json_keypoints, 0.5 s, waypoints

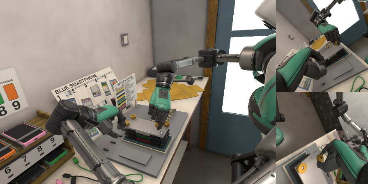R 412 69 134, 26 12 -96, -40 92 0, 12, tips 15 28 124, 16 66 125, 7 45 63, -10 42 56, -22 42 51. L 505 200 167, 0 -35 -94, 1 94 -35, 17, tips 15 -31 125, 23 -63 125, 6 -63 125, -10 -41 66, -21 -39 59. Base. Camera 198 558 494, 47 -79 -38, -87 -48 -9
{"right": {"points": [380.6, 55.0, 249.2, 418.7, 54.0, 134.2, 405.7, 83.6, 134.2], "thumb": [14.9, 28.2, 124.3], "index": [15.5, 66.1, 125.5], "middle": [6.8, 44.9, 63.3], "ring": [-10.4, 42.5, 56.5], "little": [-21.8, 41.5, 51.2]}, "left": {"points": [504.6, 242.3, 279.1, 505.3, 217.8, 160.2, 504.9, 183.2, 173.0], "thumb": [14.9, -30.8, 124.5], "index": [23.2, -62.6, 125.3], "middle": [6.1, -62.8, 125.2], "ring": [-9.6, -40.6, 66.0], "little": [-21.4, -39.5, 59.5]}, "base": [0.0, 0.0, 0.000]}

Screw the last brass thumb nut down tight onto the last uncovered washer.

{"right": {"points": [372.8, 53.2, 237.0, 407.2, 58.8, 121.7, 398.7, 76.9, 121.8], "thumb": [14.9, 33.1, 123.3], "index": [15.5, 61.1, 124.5], "middle": [6.8, 44.9, 64.1], "ring": [-10.4, 42.7, 57.3], "little": [-21.2, 41.7, 51.9]}, "left": {"points": [504.9, 242.4, 278.7, 505.6, 218.0, 159.8, 505.2, 183.2, 172.7], "thumb": [15.0, -30.6, 124.6], "middle": [6.1, -62.3, 125.1], "ring": [-9.7, -39.9, 65.4], "little": [-21.7, -39.8, 59.3]}, "base": [0.1, 0.0, 0.000]}
